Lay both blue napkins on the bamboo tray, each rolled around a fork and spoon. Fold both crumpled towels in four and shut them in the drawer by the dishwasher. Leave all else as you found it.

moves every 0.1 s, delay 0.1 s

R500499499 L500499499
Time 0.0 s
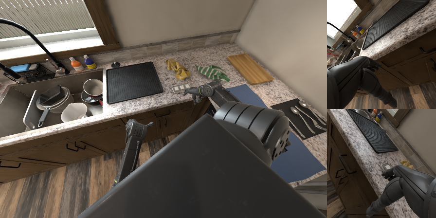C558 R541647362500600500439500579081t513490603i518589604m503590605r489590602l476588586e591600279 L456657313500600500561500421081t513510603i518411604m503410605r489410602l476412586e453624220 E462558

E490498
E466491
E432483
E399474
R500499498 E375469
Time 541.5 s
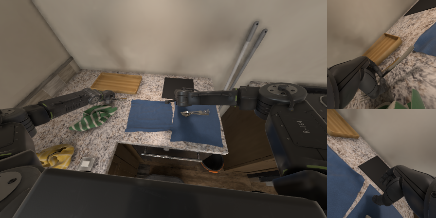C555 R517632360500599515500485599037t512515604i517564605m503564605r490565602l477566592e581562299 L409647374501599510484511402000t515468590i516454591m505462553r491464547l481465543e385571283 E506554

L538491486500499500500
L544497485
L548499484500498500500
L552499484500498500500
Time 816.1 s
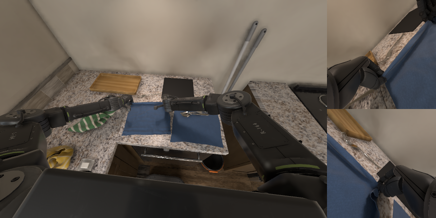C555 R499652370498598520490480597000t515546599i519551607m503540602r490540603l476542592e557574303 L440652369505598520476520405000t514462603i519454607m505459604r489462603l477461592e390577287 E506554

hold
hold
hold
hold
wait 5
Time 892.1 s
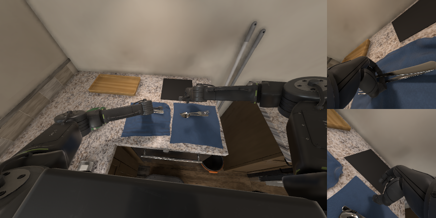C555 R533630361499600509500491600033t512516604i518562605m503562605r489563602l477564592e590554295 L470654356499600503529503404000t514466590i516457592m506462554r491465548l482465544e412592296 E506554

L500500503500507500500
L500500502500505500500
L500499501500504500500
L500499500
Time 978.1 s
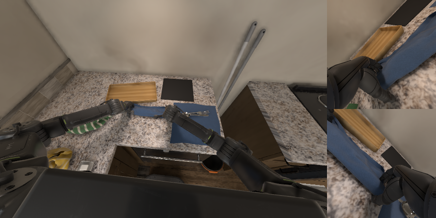C555 R504653345501600501502499600045t513514605i517570606m503573605r490577603l477578591e564610276 L442653354500600501489501401071t512503605i518419606m503419606r490419602l476419589e388584280 E506554

hold
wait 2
L500500498
R501500499
hold
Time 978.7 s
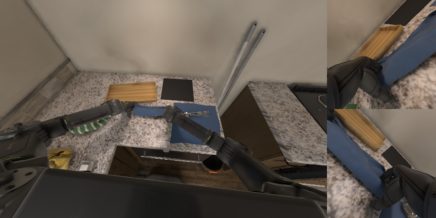C555 R503653345501600501502499600061t512503604i518577606m503576605r490577603l477578591e564611276 L442653354500600501489501401071t512503605i518419606m503419606r490419602l476419589e388584280 E506554

R500501499 L501500499
L501501499
hold
R501500499
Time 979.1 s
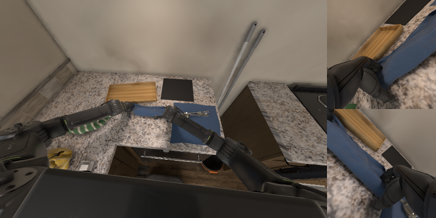C555 R503654345501600501502499600061t512503604i518577606m503576605r490577603l477578591e564611276 L442654354500600501489501401071t512503605i518419606m503419605r490419602l476419589e388584280 E506554

Lm501500500
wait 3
R501501499499500501500
Rt500502500r500496500l500497501 L501501499t500499500r500504500l500502501
Rt500508500i500497500m500498500r500494500l500495501 Lt500490501i500504501m500503500r500505500l500504501
Rt500501500i500499500r500499500l500499500 Lt500499500i500501500m500502500r500501500l500501500
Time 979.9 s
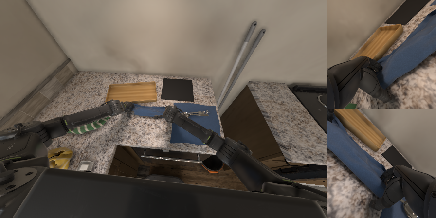C555 R503654345500600501503499600061t512503604i518577606m503576605r490577603l477578591e564611276 L442654354500600501490501401071t512502605i518419606m504419605r490419602l476419590e388584280 E506554

Rt500505500i500498500r500497500l500498500 Lt500492500i500504500m500503500r500503500l500502501
Rt500497500r500502500l500502500 Lt501480499i499510500m500506500
Rt500497500 Lt502470497i499516500m500509500r500504500l500503501
Rt500501500i500501500m500499500r500499500l500499500 Lt501480498i500511500m500508500r500505500l501505501
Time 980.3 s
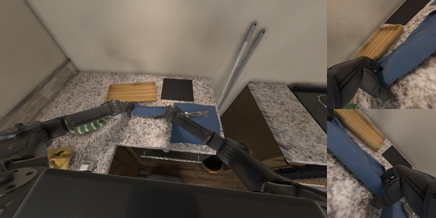C555 R503654346500600501502499600056t512507604i517575606m503576605r490573603l477575591e564611276 L442654354500600501489501401060t512495605i518424606m503422605r490424602l476422591e388584280 E506554

Rt500507500i500498500m500498500r500496500l500496500 Lt500515499i501494499m500498500r500498500l500498499
Rt501515499i500494500m500496500 Lt499524501i501489499m500494501l500498500
Rt501522497i500490500m500494500 Lt499520501i501488499m500493501l500498500
Rt500495500i500499500m500499501r500503500l501501501 Lt500511499i500495499m500495500l501500500
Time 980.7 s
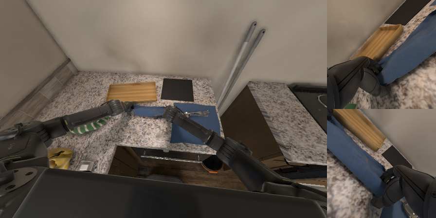C555 R503654346500600500502500600051t512510604i517573606m503574605r490571603l477572591e564611276 L442654354500600501489501401052t513490605i518426605m503425605r490424602l477423591e388584280 E506554

Ri500502500 Lt500504499i500501500l500499500
Ri500505499 Lt500501500
Rl500501500
Ri500501500m500503500 Lt500499501
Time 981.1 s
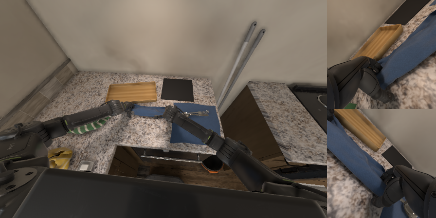C555 R503654346500600501502499600052t512507605i517572605m503571605r490573603l477574592e564611276 L442654354500600501489501401065t513500604i518422605m503422605r490423602l477423591e388584280 E506554

L501501499t500499500m500499501
Rt500502500i500497500m500501500r500498500 Lt500497500i500503500m500501500r500504500l500503501
Ri500498500m500499501 Lt501486500i499508500m500504500r500506500l500505501
Lt501472498i499515500m500509500l500505501
Lt502467495i499517499m500511500r500504500l500504500
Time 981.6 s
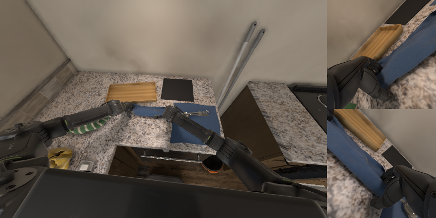C555 R503654346500600500502500600053t512506604i517572605m503572605r490572603l477575592e564611276 L442654354500600501489501401060t513497605i518426605m503422605r490426602l477425592e388584280 E506554

Rt500502500i500498500m500499500r500496500l500495500 L500502500t500504500i500497500m500502501r500499500l500499500
Rt501512499i500493500m500497500r500494500l500493500 Li501490500l501499500
Rt500504500i500498500m500499500r500497500l500497500 Li501486500m500495501
R501501499t500499500m500498500r500501500l500502499 Lt499513500i501494500m500496501l500499500
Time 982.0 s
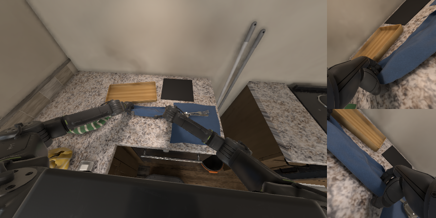C555 R503654346500600501502499600048t513510604i517569605m503571605r490569603l477570592e564611276 L442654354500600501489501401040t513483605i517431605m503430605r490428602l477426592e388584280 E506554

Rl500503500 L501501499t500509499i500499500m500496500
Rt500495500 L501501499t500507499i500502500
Rt500499500i500499500m500497500r500499500l500499500 Lt500499500i500501500m500500501r500503500l500503500
Rm500497501 Lt500488500i500505500m500503500r500505500l500505500
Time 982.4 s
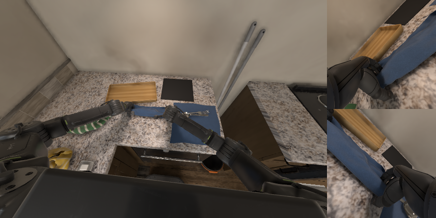C555 R503654346500600500502500600047t513510604i517569605m503570605r490569603l477572592e564611276 L442654354500600501489501401058t513497604i518426605m503427605r490427602l477425592e389584280 E506554

Rt500501500 L501501499t500496500i500503500m500501500r500501500l500501500
Ri500499500m500498501 Lt500493500i500505500m500503500r500502500l500502500
Rt500503500i500498500m500499500r500496500l500496500 Lt501486499i500510500m500507500r500505500l500505500
Rt500512499i500494500m500497500r500494500l500494500 Lt501481497i499512499m500508500r500506500
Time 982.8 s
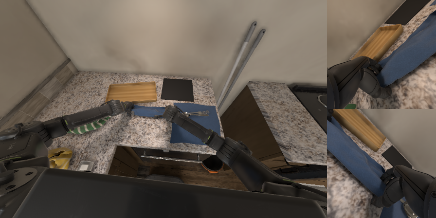C555 R503654346500600501502499600045t513510604i517568605m503568605r490568603l477570592e564611276 L442654354500600501489501401049t512490604i518430605m503429605r490430602l477428592e389584280 E506554

Rt500501500i500499500m500499500r500497499l500497500 L500502499t502476495i499513498m500509499r500506500l500505500
Rt501511499i500494500m500496500r500495499l500496500 Lt500508501i500496500m500499501r500498500l500497500
Rt500497500i501500500m500498500r500501500l500501500 Li501491501
Li501489501m500494502
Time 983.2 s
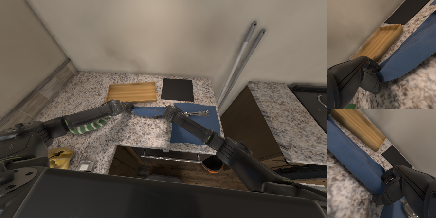C555 R503654346500600500502500600037t513516604i517564605m503566605r490563602l477565592e564611276 L442654354500600501489501401020t514472602i517441604m503438604r490436602l477434592e389584280 E506554

Ri500502500 Lt499510501m500494502
Lt499508500i500499500m500495501
Rm500500501 Lt499507500i500502500
R501502499 L501501499
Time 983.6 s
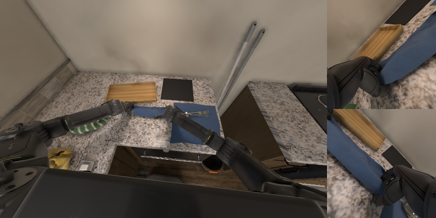C555 R503654346500600500502500600037t513514604i518564605m503564605r490564602l477566592e564611276 L442654354500600501489501401042t513487605i518431605m503434605r490432602l477430592e388584281 E506554

Rt500503500i500499500r500496500l500496500 Lt500499500i499500500m500499500r500503500l500503500
R501501499t501511499i500495500m500498500r500495500l500495500 L501502499t501489499i500504500m500502500r500505500l500505500
Rt500504500i500498500m500499500r500497500l500497500 Lt502476496i500510499m500506499
Rt501510498i500494499m500496499r500496500l500496500 Lt503465490i500516497m500509498
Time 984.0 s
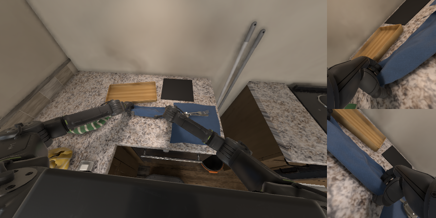C555 R503654346500600501502499600034t513517604i518563605m503564605r490561602l477563592e564611276 L442654354500600501489501401044t512489604i517433605m503433605r490435602l477433592e389584281 E506554

Rt500508498i500494499m500495499r500496500l500496500 Lt500505501i500499500m500500501r500498500l500498500
Rt500505500i500496500m500497500 Li500493501
Rt500500501m500498501r500497500l500497500 Lt498523505i500489502m500494503
R500501499t500497501r500497500l500497500 Li500492501m500494502
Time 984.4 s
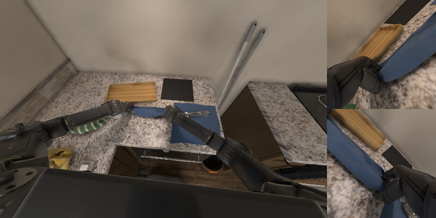C555 R503654346500600500502500600019t513527602i518557604m503559604r490557602l477559592e564611276 L442654354500600501489501401026t513477603i518439605m503438604r490435602l477434592e389584280 E506554

Rm500498500r500497500l500497500 Lt499508500i500499500
Rr500497500l500497500 Lt500506500m500495501
R501502499t500498500r500499500l500499500 L500501499t500499500i500500499m500499501r500503500l500503500
Rt499497501i500502501m500501501r500503500l500503500 Lt501490499i500502500m500502500r500505500l500505500
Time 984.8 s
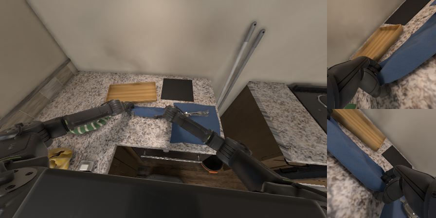C555 R503654346500600500503500600021t513524603i517557605m503558605r490554602l477555592e564611276 L442654354500600501489501401041t512488604i518433605m503436605r490434602l477433592e388584281 E506554

R501501499t499496501m500502501r500506500l500506500 Lt501480496i500507499m500504499
Rr500506500l500506500 Lt503470491i500514498m500508498
R501501499500500499500t500500501i500501500m500500501r500502500l500502500 L501501499t502475492i500513498m500508499r500502500l500502500
R501502499501500500500 L501501499501500500500t503477489i499515496m500509498r500503500l500503500
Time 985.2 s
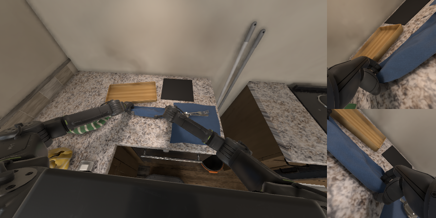C555 R503654346500600500502500600024t513521604i517557605m503558605r490558602l477560592e564611276 L442654354500600501489501401018t513470601i518440604m503439604r490439602l477438592e389584280 E506554

R501501499t500505500i500498500m500499500r500495500l500495500 Lt501486494i499511497m500508499r500505500l500505500
R501501499501500500500t501514496i500492498m500497498r500493500l500493500 Lt500494498i500509498r500506500l500506500
Rt502525491i500486496m500493497 Lt500495499r500505500
Rt503529487i500484495m500492497r500496500l500496500 L501501500501500500500t500498500i500507499m500505500r500504500l501504500
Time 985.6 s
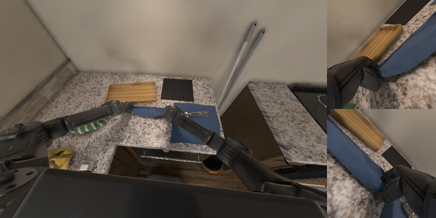C555 R503654346500600501502499600019t513524604i517555605m503557605r490555603l477556592e564611276 L442654354500600502489502401000t515458598i517445604m503446603r490444602l476442592e388585280 E506554

R500500499501500500500t503523488i499487495m500493498 Lt500495498i500509498m500506499r500503500l501503500
R501500498502500500500t503518490i499487495m500494499r500498500l500498500 Lt500495499i499508498r500503500l500503500
R501501498t503517491i499485494r500497500l500497500 L500501498501500500500t501487494i499513496m501507498
R501501499502500500500i500484494m501494499r500497500l500497500 Lr500502500l500502500
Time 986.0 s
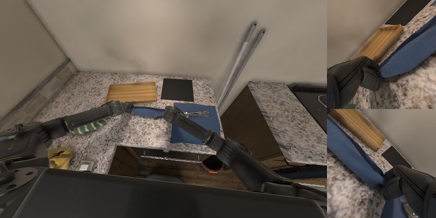C555 R503654346500600502502498600000t512541599i517550604m503550603r490551603l477552592e564611275 L442654354500600503489503401000t515459599i518446605m503447604r490448602l477447592e388585280 E506554

R501501499502500500500t504518490i499483494m501493498r500497500l500497500 L500501498502499499500t502483490i500516494m501509497
R501501499502500500500r500497500l500497500 L500501499502499499500t502482489i500517493m500510496
R500502499502500500500t503519489i497482493m500493497 L500502499503500500500r500501500l500501500
Rt504520488i499481492m500492497r500498500l500498500 L501501499502500500500t502482489i499518493
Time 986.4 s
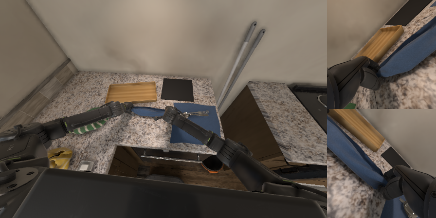C555 R503654346500600505503495600000t513541599i518550605m504549604r490547603l476549592e565611275 L442654354500600505490505401000t515458599i518446605m504447605r490450602l477449592e388585279 E506554

R501502499501500500500 Lm501510496r500501500l500501500
R502502499501500500500r500498500l501499500 L501501499501500500500
R502501499t506521488 Lt502482489
Rl500499500 L500502499
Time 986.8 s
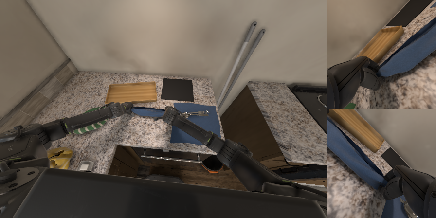C555 R503654346500600506503494600000t511541600i514550605m502548604r490545603l477547592e565612275 L442654354501600507490507401000t515458599i517446605m504448604r490451602l477450592e388585279 E506554

Ri502480492
R501502499t506521487i502479491m501492496l500499500 L500501499
hold
Rt504522487m501491497r500499500l500499500
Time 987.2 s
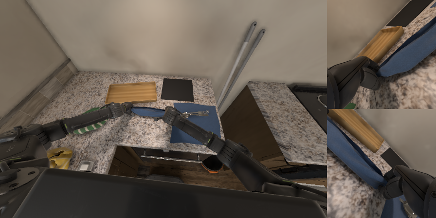C555 R503654346500600507503493600000t513541600i517550605m503548604r490544603l477546592e565612275 L442654354500600508490508401000t515458599i517446605m504448604r490451602l477450592e388586279 E506554

Rm501492497
hold
Rt504522486i498478490m501491496l500499500
Lr500501500
Rr500499500
hold
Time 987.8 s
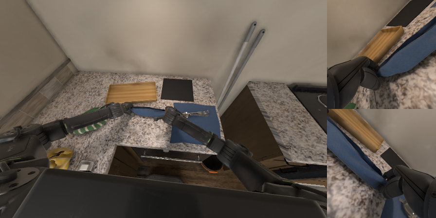C555 R503654346500600507503493600000t513542600i520549605m502547605r490543603l477544592e565612274 L442654354500600508490508401000t515458599i517445605m504448604r490452602l477450592e388586279 E506554

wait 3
R500500499 L501499499
R500498499 L501497499
R501494499 L501493499
R501490499 L500489499m500511496
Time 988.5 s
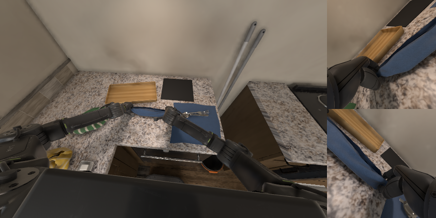C555 R503654345500600507503493600000t513542600i520549606m502547605r490542603l477544592e565612274 L442654354501600507490507401000t515458599i517446605m504448605r490452602l477450592e388585278 E506554

R501487499t504523486 L500487499
R501486499 L501486499t502481489i500519493l500501500
R501486499 L501486499
R501486499m501491495r500499500l500499500 L500486499
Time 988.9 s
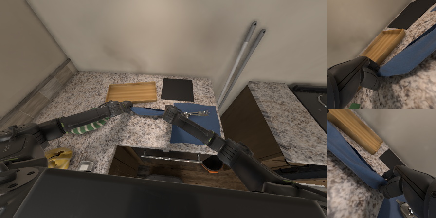C555 R503650345500600507503493600000t514542601i520549606m502547605r490542603l477544592e565611275 L442650354501600507490507401000t515457599i517445605m504448605r490452602l477450592e387584278 E506554

R501486499i496478490 L500486499t502480488i500520492m500512495r500501500l500501500
R501487499 L501486499
R502488499 L501487499
R502489499500499500500m502491496 L501489499i501521492r500501500l500501500
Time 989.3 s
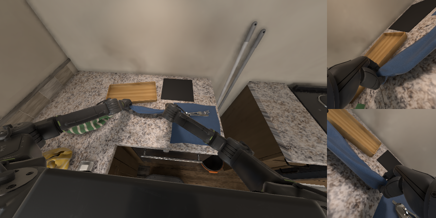C555 R503645345500600507503493600000t513542601i518550606m502547605r490541603l476543592e566610275 L442646354501600507490507401000t514457600i516445605m502448606r490453602l477451592e386582278 E506554

R501491499 L501491499
R501493499i498477489 L500493499
Rm502490495
Rt504523485
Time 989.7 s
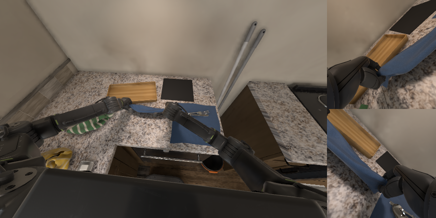C555 R503643345500600507502493600000t513542601i518550606m502547605r490541603l476543592e566610276 L442643354500600507490507401000t516457600i518445606m502448606r490454602l477452592e385581278 E506554

hold
Rt504523485
hold
hold
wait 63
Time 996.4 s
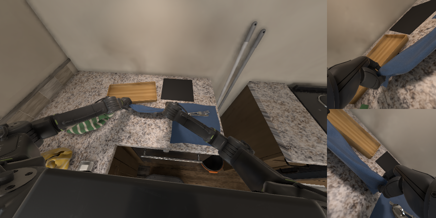C555 R503643345500600507502493600000t513542601i519550606m503547605r490541603l476543592e566610276 L442643354500600507490507401000t516457600i518445606m502448606r490454602l477452592e385580278 E506554

R503496501 L503495502
R505492505 L505492505501500499500
R509487509501501501500 L509487510
R511484513502501501500 L511484513
R513483515 L513482516502500500500
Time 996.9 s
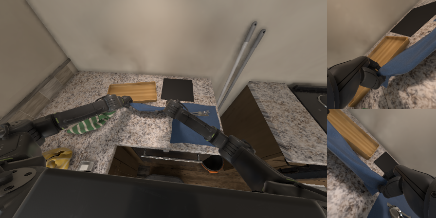C555 R505640347500600507502493600000t513542601i519550606m503547605r490541603l476543592e567609277 L443640356501600508490508401000t516457600i518445606m502448606r490454602l477452592e386580279 E506554

R514484516502501500500 L514483517
R515487516502501500500e507490509 L515485518502501500500
R515489516503501500500 L516488517502501500500
R516490516503501500500 L516490518502501500500
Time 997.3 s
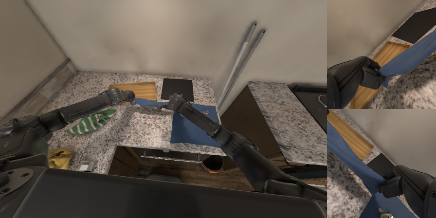C555 R509635353500600509503491600000t513542601i519550606m503547605r490541603l476543592e568606279 L448635362501600510489510401000t516457600i518445606m502448606r490454602l477452592e389581283 E506554

R517492516502502500500 L517492518502501499500
R518492516502502500500 L518492519502501499500
R518493516502502500500 L518493519503501500500e517501517
R517495514502501500500 L517494517503502500500
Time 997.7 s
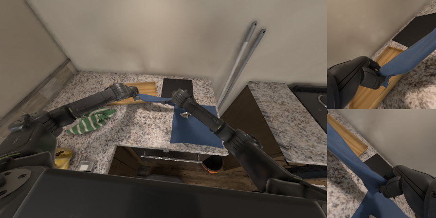C555 R515633359500599511505489599000t513542601i519550606m503547605r490541603l476543592e571604281 L453633369502599511488512401000t516457600i518445606m502448606r490454602l477452592e394582288 E506554

R516496513502501500500 L516496515
R513497510 L513497512
R510498507 L510498508501501500500
R506499503501501500500 L506498504
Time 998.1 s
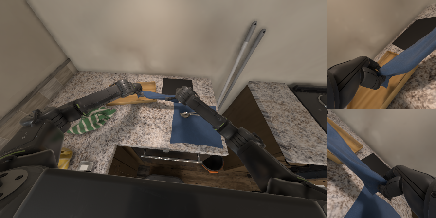C555 R519632364500599513506487599000t513542601i519550606m503547605r490541603l476543592e572602282 L458632374502599513486514402000t516457600i518445606m502448606r490454602l477452592e398582292 E506554

hold
R501499499
hold
hold
hold
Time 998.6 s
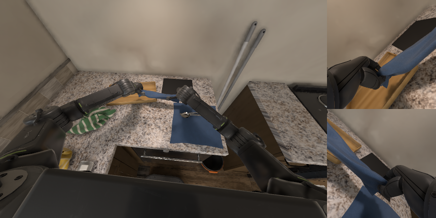C555 R520632364501599514507486599000t513542601i519550606m503547605r490541603l476543592e573602282 L459632375502599514486514402000t516457600i518445606m502448606r490454602l477452592e400583294 E506554

L501499499
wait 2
B500500503
B501501508
B502501512
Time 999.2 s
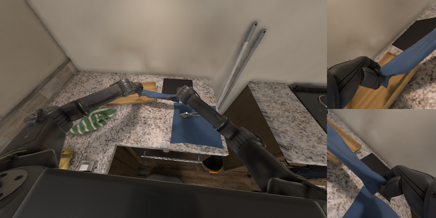C555 R520632364500599514507486599000t513542601i519550606m503547605r490541603l476543592e573602282 L459632375502599514486514402000t516457600i518445606m502448606r490454602l477452592e400583294 E506554

B502501513
B501501511
hold
hold
